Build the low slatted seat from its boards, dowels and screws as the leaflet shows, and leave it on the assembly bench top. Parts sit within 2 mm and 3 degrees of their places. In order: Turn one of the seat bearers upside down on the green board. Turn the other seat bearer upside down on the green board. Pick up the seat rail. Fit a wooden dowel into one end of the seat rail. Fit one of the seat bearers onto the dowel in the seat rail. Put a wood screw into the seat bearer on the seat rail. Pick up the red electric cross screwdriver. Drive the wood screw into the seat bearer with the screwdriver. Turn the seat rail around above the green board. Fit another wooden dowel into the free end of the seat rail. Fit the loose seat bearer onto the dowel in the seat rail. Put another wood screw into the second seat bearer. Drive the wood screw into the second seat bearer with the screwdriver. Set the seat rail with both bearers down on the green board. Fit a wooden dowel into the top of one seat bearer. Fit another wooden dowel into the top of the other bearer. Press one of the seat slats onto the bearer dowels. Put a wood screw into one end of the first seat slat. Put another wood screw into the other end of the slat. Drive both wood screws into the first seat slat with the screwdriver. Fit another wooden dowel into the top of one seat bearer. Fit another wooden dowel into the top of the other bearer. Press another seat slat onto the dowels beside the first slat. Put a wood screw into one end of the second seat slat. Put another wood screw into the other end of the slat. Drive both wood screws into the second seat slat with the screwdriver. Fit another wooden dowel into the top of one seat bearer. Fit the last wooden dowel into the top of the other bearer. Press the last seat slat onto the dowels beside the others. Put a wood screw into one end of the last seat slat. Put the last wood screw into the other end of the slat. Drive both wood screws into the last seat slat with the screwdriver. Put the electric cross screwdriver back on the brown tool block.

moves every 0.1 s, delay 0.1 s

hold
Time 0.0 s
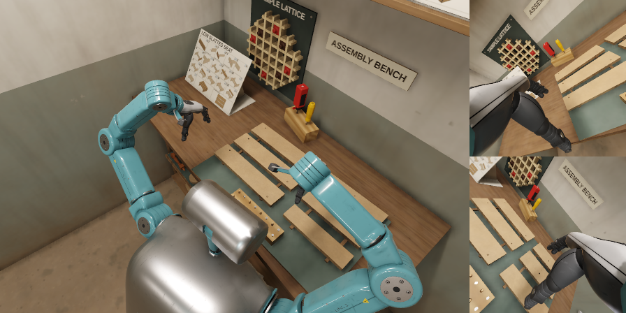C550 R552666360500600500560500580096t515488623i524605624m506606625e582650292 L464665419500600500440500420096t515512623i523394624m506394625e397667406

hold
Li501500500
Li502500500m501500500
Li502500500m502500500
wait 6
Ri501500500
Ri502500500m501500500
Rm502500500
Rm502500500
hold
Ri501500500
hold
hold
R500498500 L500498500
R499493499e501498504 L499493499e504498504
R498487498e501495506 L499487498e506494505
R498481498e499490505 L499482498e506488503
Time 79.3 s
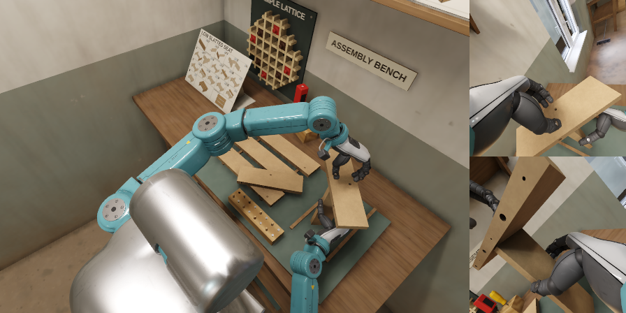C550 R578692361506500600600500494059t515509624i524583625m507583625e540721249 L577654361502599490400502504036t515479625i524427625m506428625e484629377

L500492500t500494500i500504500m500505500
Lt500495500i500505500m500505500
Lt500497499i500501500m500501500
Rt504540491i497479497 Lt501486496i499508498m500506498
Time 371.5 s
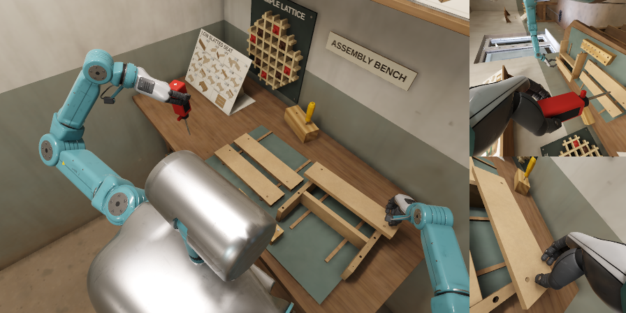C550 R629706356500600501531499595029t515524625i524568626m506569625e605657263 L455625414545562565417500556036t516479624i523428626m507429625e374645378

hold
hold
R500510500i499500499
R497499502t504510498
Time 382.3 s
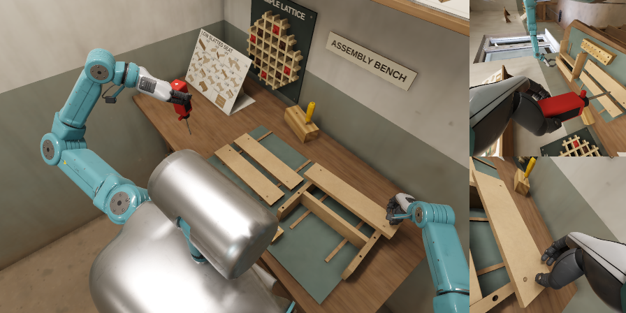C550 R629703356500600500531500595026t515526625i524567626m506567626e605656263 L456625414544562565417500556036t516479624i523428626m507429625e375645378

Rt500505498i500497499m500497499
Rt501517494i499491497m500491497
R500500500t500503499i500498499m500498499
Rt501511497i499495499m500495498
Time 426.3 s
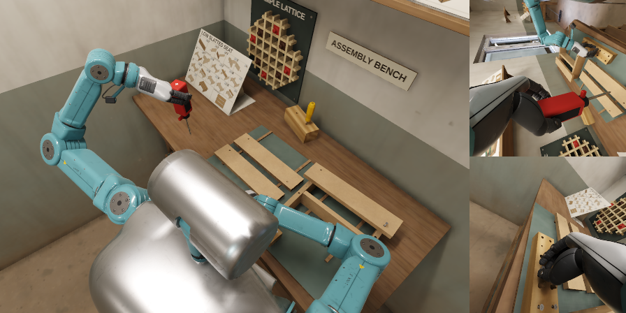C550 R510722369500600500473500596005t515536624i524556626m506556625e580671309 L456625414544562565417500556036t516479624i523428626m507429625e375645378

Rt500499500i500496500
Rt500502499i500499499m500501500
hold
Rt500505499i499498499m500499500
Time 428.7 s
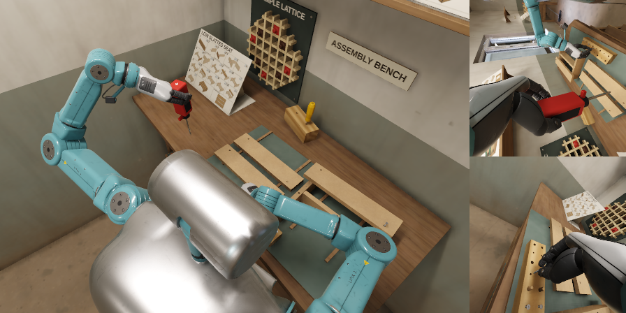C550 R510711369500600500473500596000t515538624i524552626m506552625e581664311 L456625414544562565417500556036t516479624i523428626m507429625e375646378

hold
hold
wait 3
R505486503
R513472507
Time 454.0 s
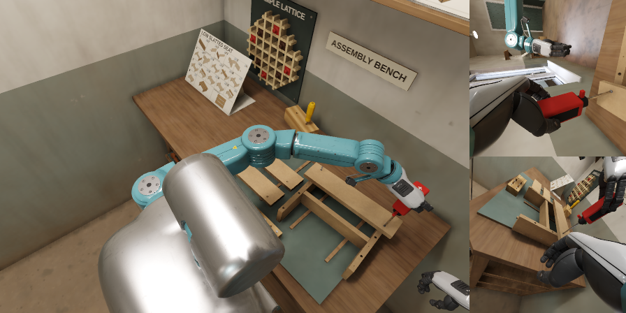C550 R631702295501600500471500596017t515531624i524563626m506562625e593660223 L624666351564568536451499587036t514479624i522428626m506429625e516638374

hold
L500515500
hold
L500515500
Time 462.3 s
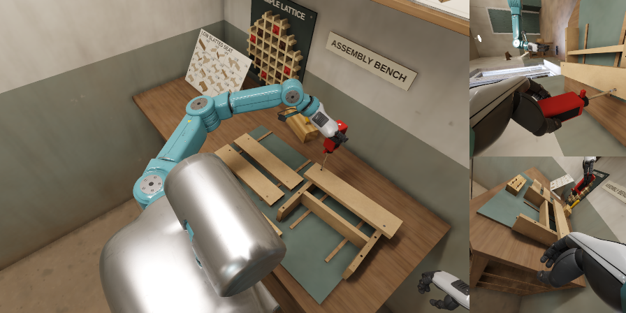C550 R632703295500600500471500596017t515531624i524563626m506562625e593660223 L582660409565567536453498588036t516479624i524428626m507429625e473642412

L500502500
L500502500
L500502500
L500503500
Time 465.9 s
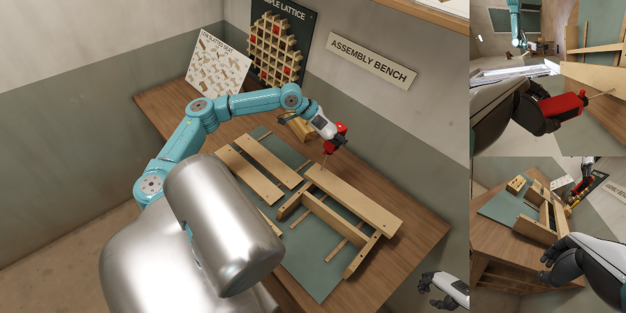C550 R632702295500600500471500596017t515531624i524563626m506562625e593660223 L583663409566566536453499588036t514479624i523428626m506429625e473644412

L500511501
hold
L500511501
hold
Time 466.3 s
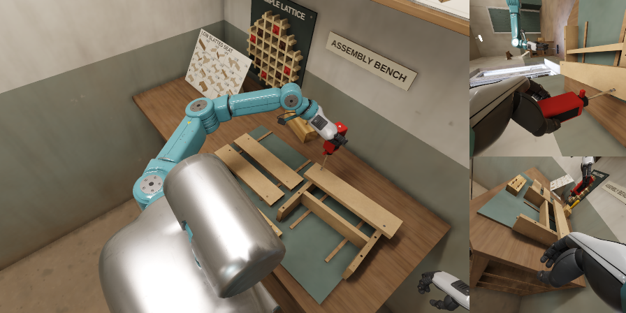C550 R632702295500600500471500596017t515531624i524563626m506562625e593660223 L583663409566566536453499588036t514479624i523428626m506429625e473645412

hold
L500511501
hold
L500512501
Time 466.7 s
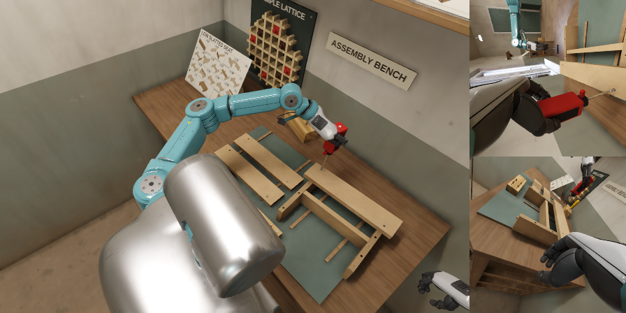C550 R632702295500600500471500596017t515531624i524563626m506562625e593660223 L583663409566566536453499588036t514479624i523428626m506429625e473645412

hold
hold
L500512501
hold
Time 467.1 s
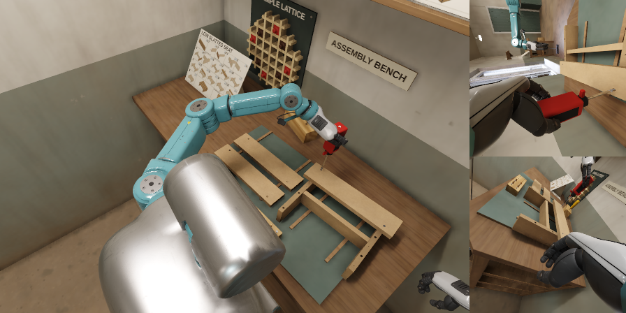C550 R632702295500600500471500596017t515531624i524563626m506562625e593660223 L583663409566566537453499588036t514479624i523428626m506429625e473645412

L500512501
hold
L500512501
hold
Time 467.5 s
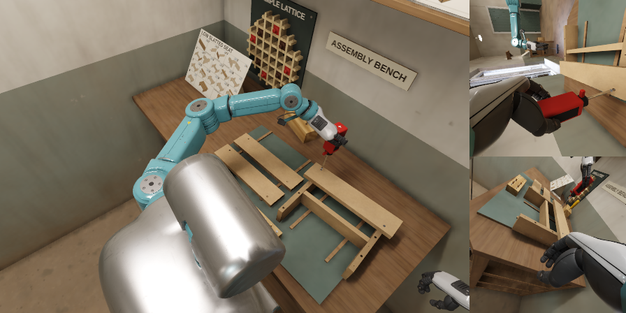C550 R632702295500600500471500596017t515531624i524563626m506562625e593660223 L583663409566566537452499588036t514479624i523428626m506429625e473645412

L500512501
hold
L500513501
hold
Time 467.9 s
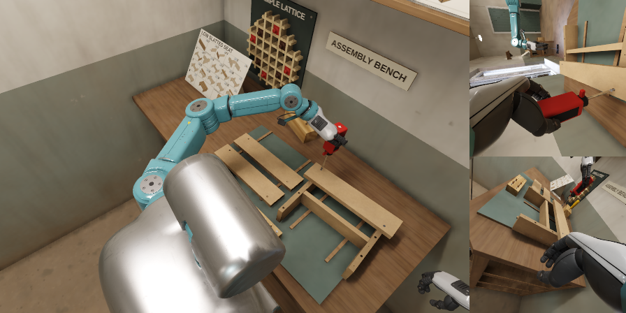C550 R632702295500600500471500596017t515531624i524563626m506562625e593660223 L583664409566566537452499588036t514479624i523428626m506429625e473645412

hold
hold
hold
L500513501
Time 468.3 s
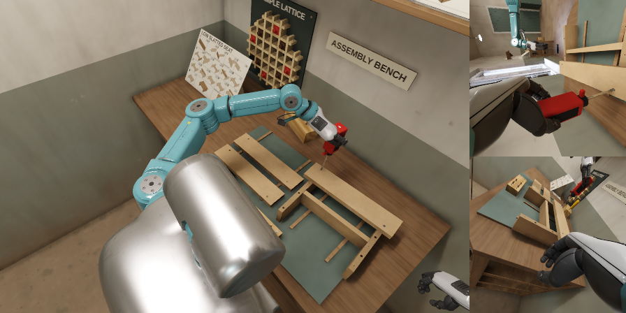C550 R632702295500600500471500596017t515531624i524563626m506562625e593660223 L583664409566566537452499588036t514479624i523428626m506429625e473645412

hold
hold
L500513501
hold
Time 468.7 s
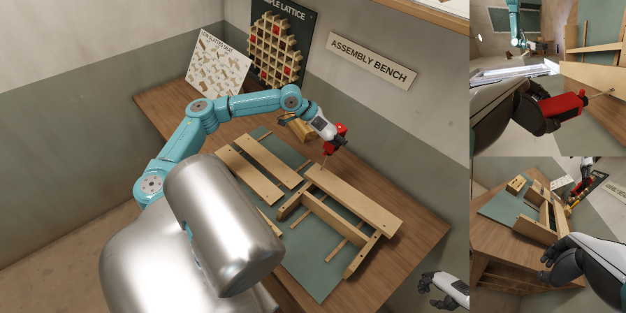C550 R632702295500600500471500596017t515531624i524563626m506562625e593660223 L583664409566566537452499588036t514479624i523428626m506429625e473645412

hold
L500513501
hold
L500514501
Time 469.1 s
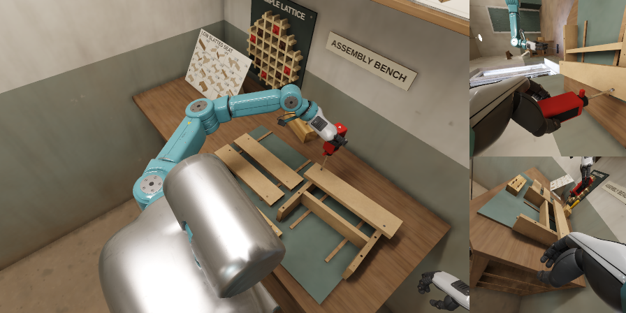C550 R632702295500600500471500596017t515531624i524563626m506562625e593660223 L583664409566566537452499588036t514479624i523428626m506429625e473645412

hold
hold
L499514501
hold
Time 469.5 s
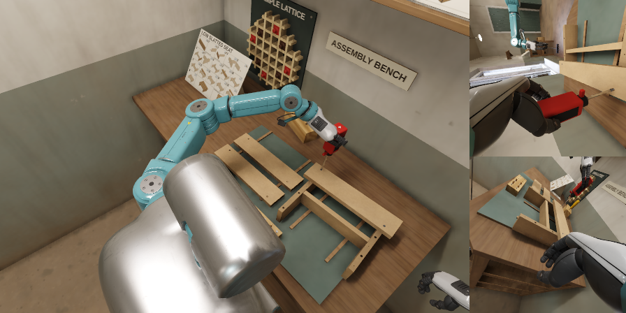C550 R632702295500600500471500596017t515531624i524563626m506562625e593660223 L583664409566566537452499588036t514479624i523428626m506429625e473645412

L500514500
hold
L500514501
L500514501
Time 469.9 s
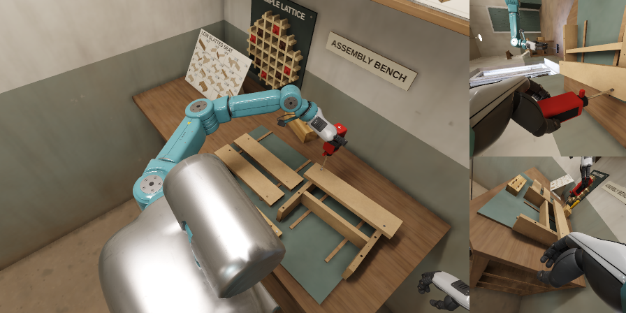C550 R632702295500600500471500596017t515531624i524563626m506562625e593660223 L583664409566566537452499588036t514479624i523428626m506429625e473646412

hold
L500515501
hold
hold
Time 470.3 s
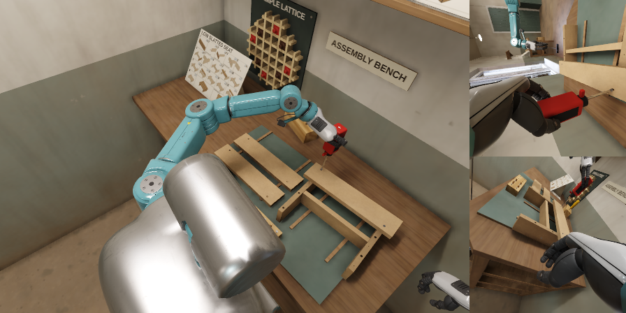C550 R632702295500600500471500596017t515531624i524563626m506562625e593660223 L583665409566565537452499588036t514479624i522428626m506429625e473646412

L500515501
hold
hold
hold
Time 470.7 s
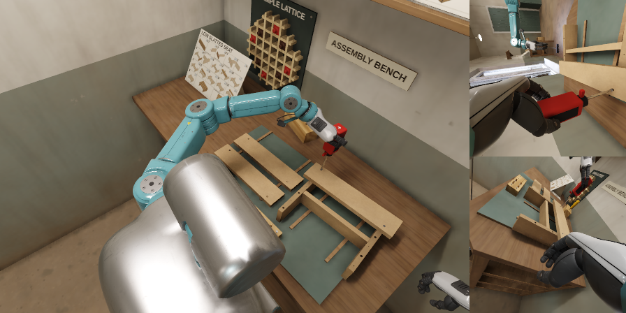C550 R632702295500600500471500596017t515531624i524563626m506562625e593660223 L583665409566565537452499588036t514479624i522428626m506429625e472646412

hold
hold
hold
hold
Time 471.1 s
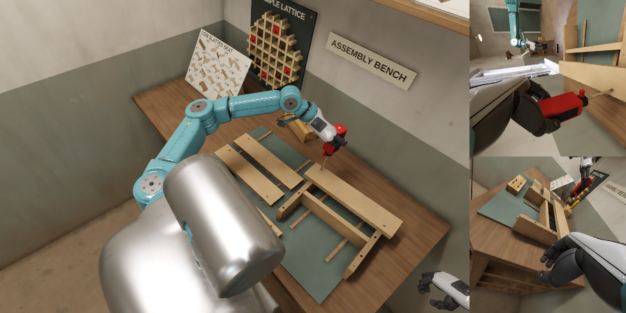C550 R632702295500600500471500596017t515531624i524563626m506562625e593660223 L583665409566565537452499588036t514479624i522428626m506429625e472646412

hold
hold
hold
L500513501
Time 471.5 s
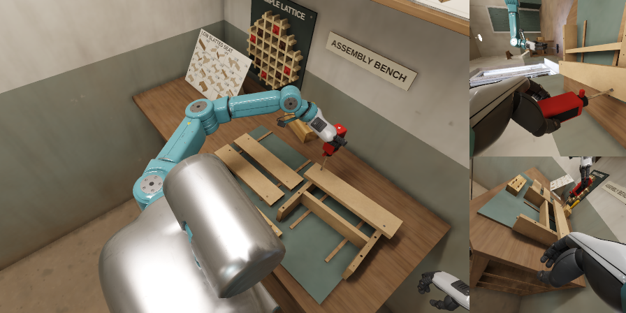C550 R632702295500600500471500596017t515531624i524563626m506562625e593660223 L583665409566566537452499588036t514479624i522428626m506429625e472646412

hold
hold
hold
hold
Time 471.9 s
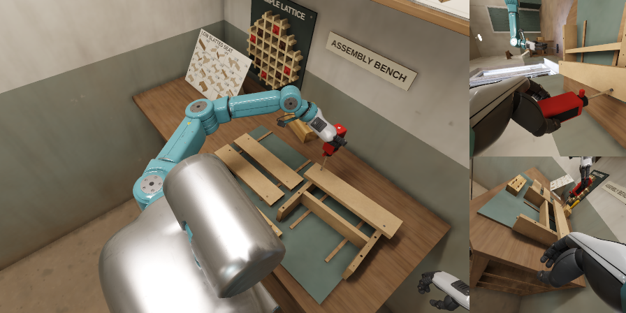C550 R632702295500600500471500596017t515531624i524563626m506562625e593660223 L583665409566566537452499588036t514479624i522428626m506429625e472646412

L500514501
Le501501500
hold
hold
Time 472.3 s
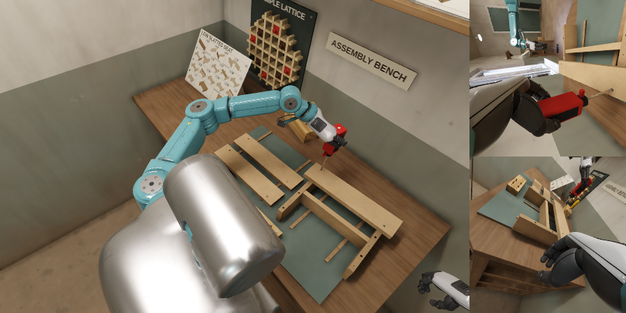C550 R632702295500600500471500596017t515531624i524563626m506562625e593660223 L583665409566566537452499588036t514479624i522428626m506429625e472645412

L500514500
hold
L500515501
hold
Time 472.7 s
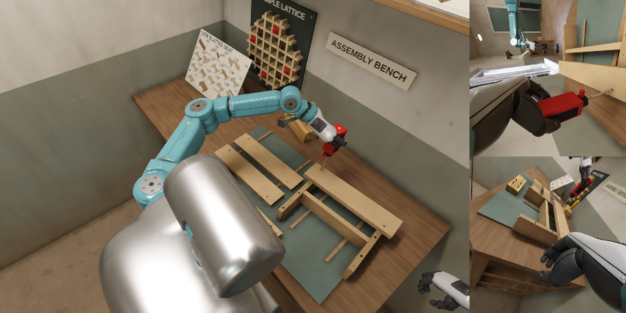C550 R632702295500600500471500596017t515531624i524563626m506562625e593660223 L583665409566565537452499588036t514479624i522428626m506429625e472645412

L500515501
hold
hold
hold
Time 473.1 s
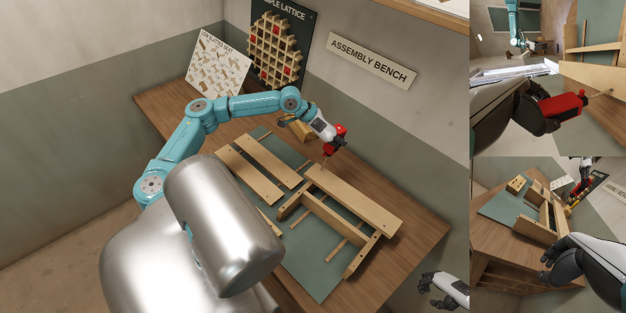C550 R632702295500600500471500596017t515531624i524563626m506562625e593660223 L583665409566565537452499588036t514479624i522428626m506429625e472645412

L500516501
hold
hold
hold
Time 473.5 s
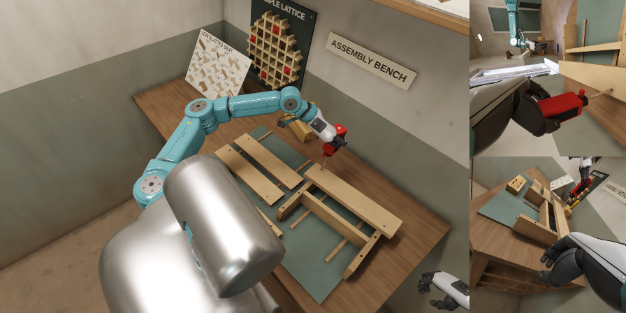C550 R632702295500600500471500596017t515531624i524563626m506562625e593660223 L583665409566565537452499588036t514479624i522428626m506429625e472645412

L500516501
hold
hold
L500517500
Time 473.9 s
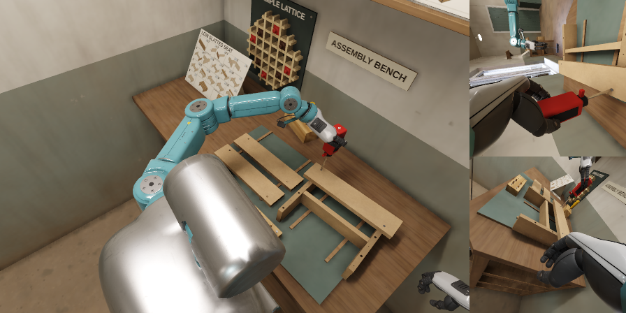C550 R632702295500600500471500596017t515531624i524563626m506562625e593660223 L583666409566565537452499588036t514479624i522428626m506429625e472645412

hold
hold
hold
L500517502
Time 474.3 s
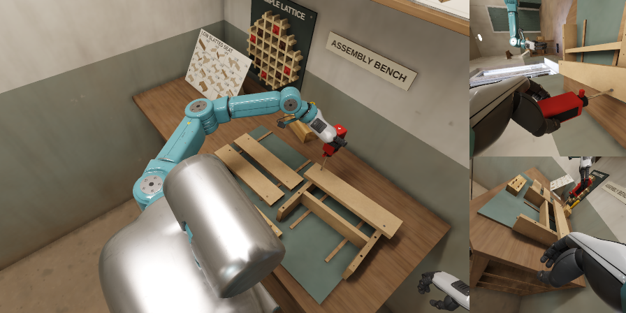C550 R632702295500600500471500596017t515531624i524563626m506562625e593660223 L583666409566565537452499588036t513479624i522428626m506429625e472645412

hold
hold
hold
L499517500
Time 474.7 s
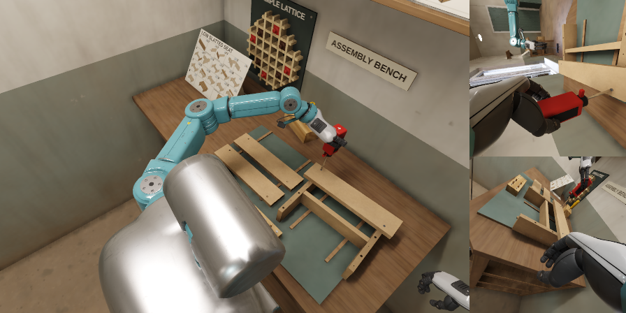C550 R632702295500600500471500596017t515531624i524563626m506562625e593660223 L583666409566565537452499588036t513479624i522428626m505429625e472646412

hold
L500518501
hold
hold
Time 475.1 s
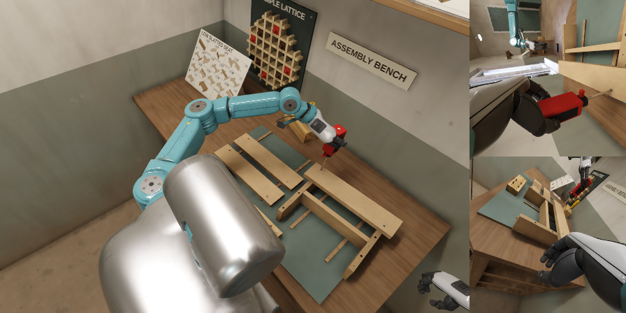C550 R632702295500600500471500596017t515531624i524563626m506562625e593660223 L583666409566565537452499588036t513479624i522427626m505429625e472646412

hold
hold
L500518501
hold
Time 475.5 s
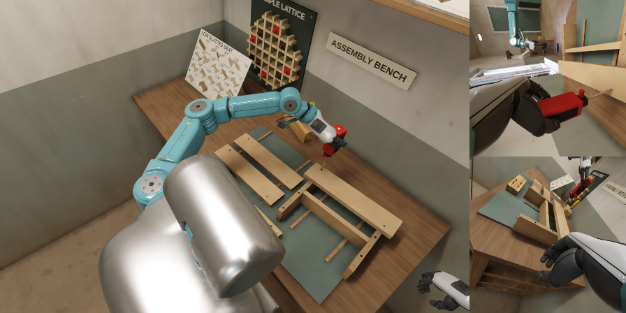C550 R632702295500600500471500596017t515531624i524563626m506562625e593660223 L583666409566565537452499588036t513479624i522427626m505429625e472646412

hold
hold
hold
L500518501
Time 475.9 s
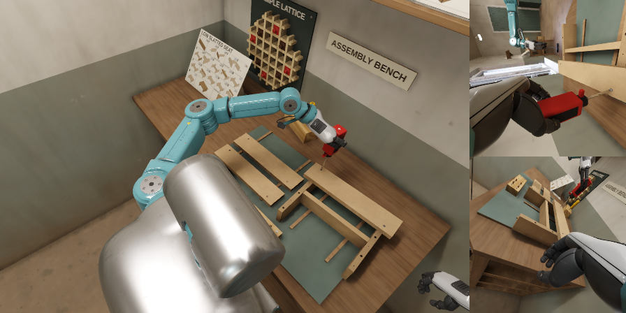C550 R632702295500600500471500596017t515531624i524563626m506562625e593660223 L583666409566565537452499588036t513479624i522427626m505429625e472646412

hold
hold
hold
hold
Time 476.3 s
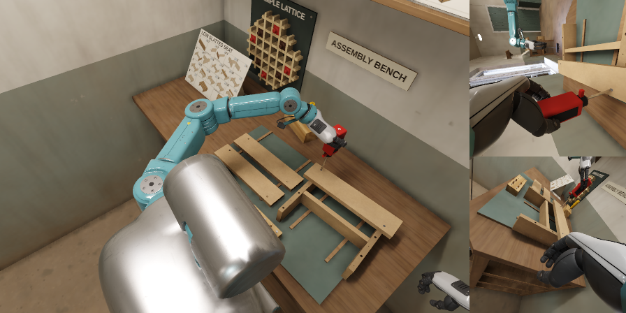C550 R632702295500600500471500596017t515531624i524563626m506562625e593660223 L583666409566565537452499588036t513479624i522427626m505429625e472646412

L499518501
hold
hold
hold
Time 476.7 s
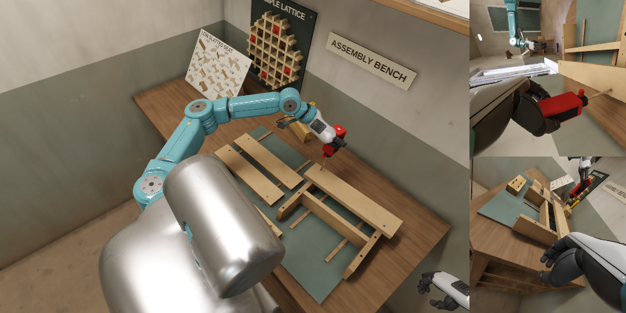C550 R632702295500600500471500596017t515531624i524563626m506562625e593660223 L583667409566565537452499588036t513479624i522427626m505429625e472646412

hold
L500516501
L500515501
hold
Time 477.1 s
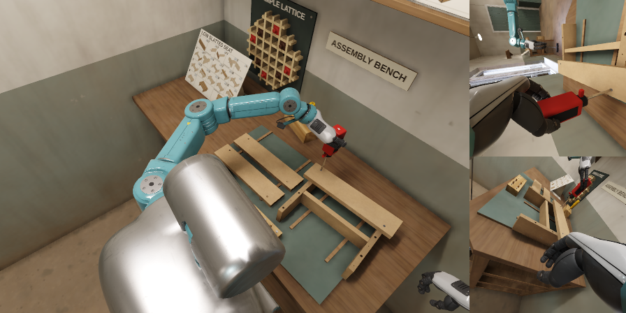C550 R632702295500600500471500596017t515531624i524563626m506562625e593660223 L583667409566565537452499587036t513479624i522427626m505429625e472646412

hold
L500516500
hold
hold
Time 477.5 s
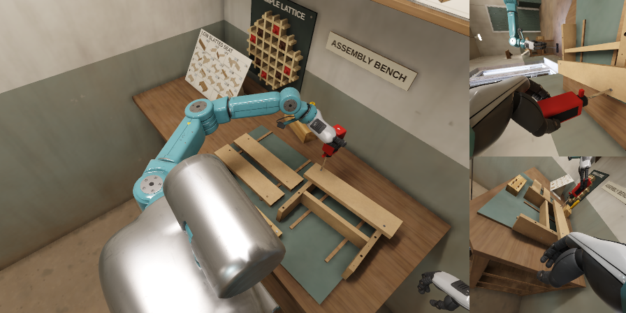C550 R632702295500600500471500596017t515531624i524563626m506562625e593660223 L583667409566565537452499588036t514479624i522427626m505429625e472646412

hold
hold
hold
L500517500
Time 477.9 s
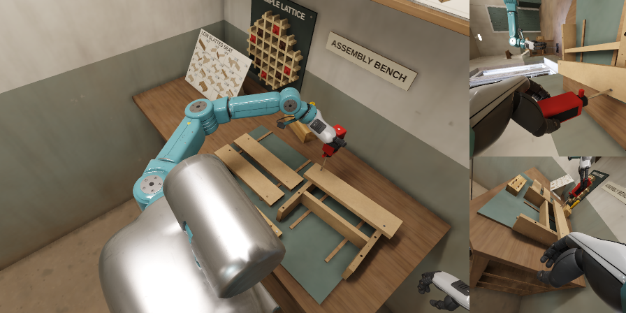C550 R632702295500600500471500596017t515531624i524563626m506562625e593660223 L583667409566565537452499588036t514479624i522427626m505429625e472646412

hold
hold
L500517501
hold
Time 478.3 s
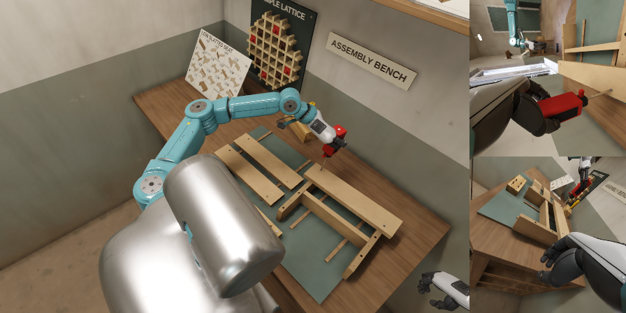C550 R632702295500600500471500596017t515531624i524563626m506562625e593660223 L583667409566565537452499588036t513479624i522427626m505429625e472646412

hold
hold
hold
hold
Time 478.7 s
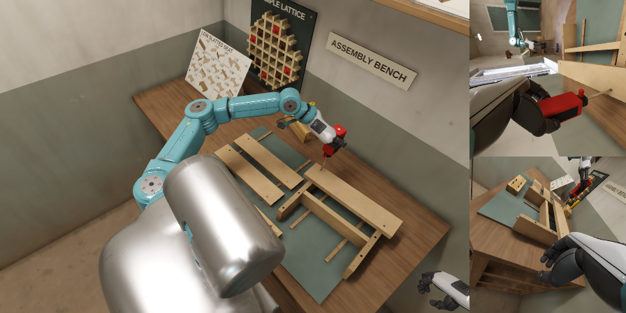C550 R632702295500600500471500596017t515531624i524563626m506562625e593660223 L583667409566565538451499587036t514479624i522427626m505429625e472646412

hold
hold
hold
L499511500
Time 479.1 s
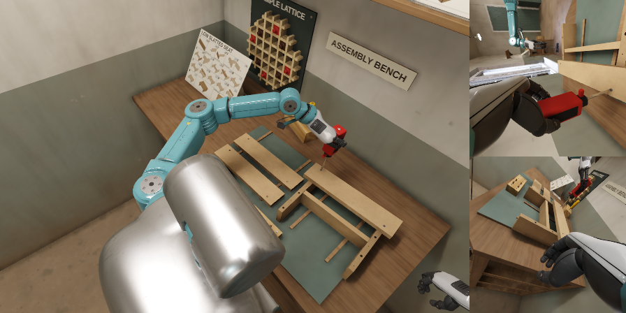C550 R632702295500600500471500596017t515531624i524563626m506562625e593660223 L583667409566565538451499587036t514479624i522427626m505429625e472646412

L499505500
L499501500
R499500502 L499496500
R488500508 L499491499
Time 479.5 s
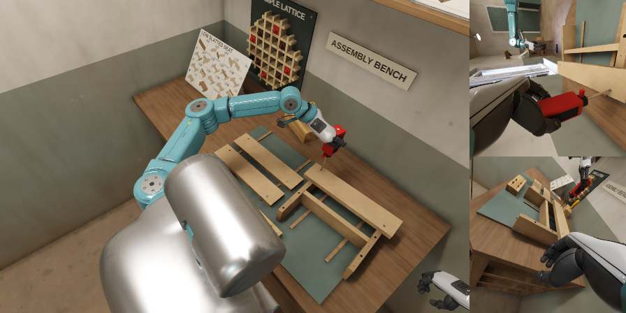C550 R632703295500600500471500596017t515531624i524563626m506562625e593660223 L582666409565567537452498588036t515479624i523427626m506429625e472645412

R475500516 L499486499
R464499523 L491479500
R457498528 L482473501500499499500e484486504
R452497532 L472467502500497499500e475482505
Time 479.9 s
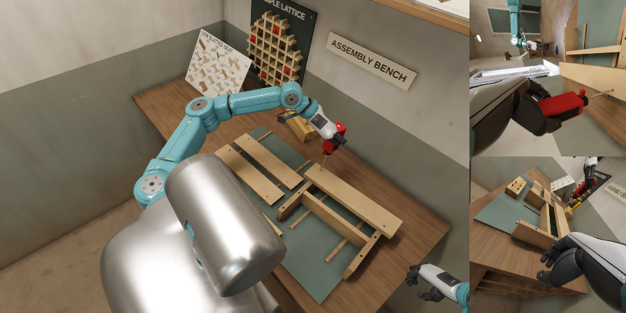C550 R623702301501600500471500596017t515531624i524563626m506562625e592660221 L581661409565567536453498588036t516479624i524428626m506429625e472643412

R449496533 L465463502500497499500
R449494534 L459461503500497499500
R449495534500501501500 L456464503500497499500
R449493534 L453463504500497499500
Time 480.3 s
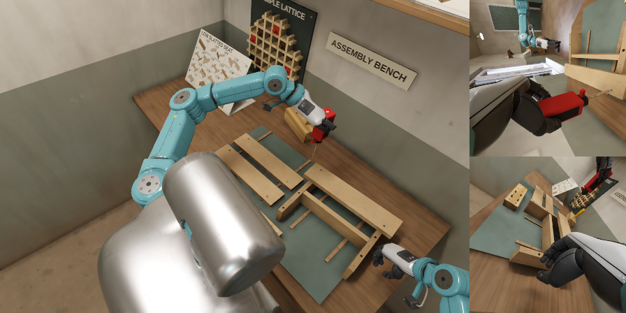C550 R602700315501600500471500596017t515531624i524563626m506562625e593660225 L567646410564566539450498586036t516479624i524428626m506429625e460637414

R449493533e507500527 L451465504500497500500
R449493533 L449467504501497499500e461493498
R449493534 L448470504500497499500e460493496
R449493534 L446471504500497499500
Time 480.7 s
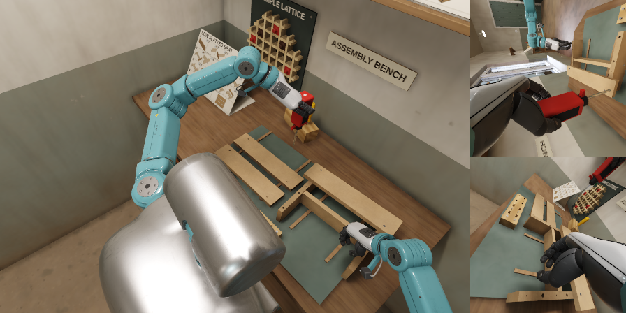C550 R581698329500600499472501596017t515531624i524563626m506562625e596661236 L547632412564565542446498584036t516479624i524428626m506429625e444634415

R448496534 L445474504500496500500
R449498534 L445477504500496500500
R449499534 L444480504500497499500
R449501533501501500500 L443484505500497499500
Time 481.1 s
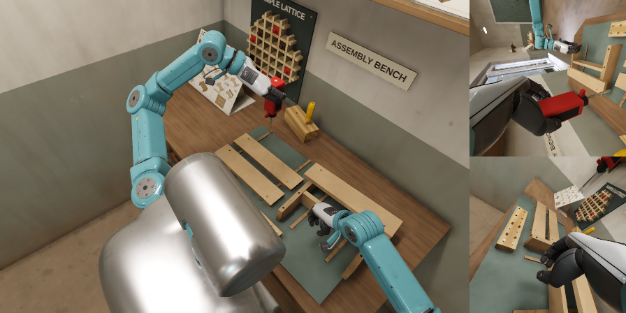C550 R559696343500600499472501596017t515531624i524563626m506562625e595661256 L524621414562564546441499581036t516479624i524428626m506429625e428633412

R449505533 L443488505500496499500
R450510533 L447494504500496499500
R452514532e476506546 L454500503500496499500
R458519528e476508538 L465510503500497500500
